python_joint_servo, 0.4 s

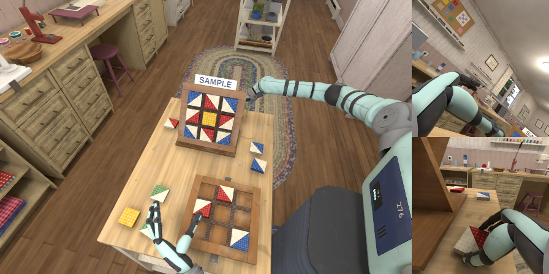R joints 28 65 -21 73 121 -48 13, 569 -402 15, 7 64 -76, 99 -10 0, 33, tips 13 7 105, 13 68 106, 6 37 53. L joints 25 60 -21 112 44 12 94, 537 188 254, 22 -97 14, -92 -25 -29, 81, tips 13 10 103, 18 -89 104, 3 -89 105. Torso joints 206. Base. Camera 430 315 705, 22 -59 -77, -92 -38 3
right.servo_j([0.496, 1.133, -0.373, 1.281, 2.119, -0.840, 0.222])
right.gripper.move(0.033)
right.move_thumb(0.013, 0.007, 0.105)
right.move_index(0.013, 0.068, 0.106)
right.move_middle(0.006, 0.037, 0.053)
left.servo_j([0.443, 1.055, -0.369, 1.963, 0.770, 0.210, 1.633])
left.gripper.move(0.081)
left.move_thumb(0.013, 0.010, 0.103)
left.move_index(0.018, -0.089, 0.104)
left.move_middle(0.003, -0.089, 0.105)
torso.move(0.206)
base.move(0.000, 0.000, 0.000)

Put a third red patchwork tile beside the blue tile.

right.servo_j([0.525, 1.261, -0.363, 1.394, 2.141, -0.883, 0.373])
right.gripper.move(0.018)
right.move_thumb(0.013, 0.022, 0.104)
right.move_index(0.014, 0.054, 0.104)
